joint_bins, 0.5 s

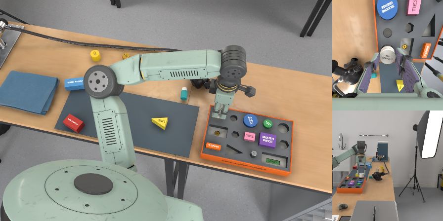R joints -33 115 70 107 60 100 9, 594 -198 96, -1 0 -100, -100 1 1, 40. Torso joints 581. Camera 88 -147 1000, 45 12 -89, 22 -98 -2

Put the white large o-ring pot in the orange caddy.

127 122 135 137 135 121 125 69 128
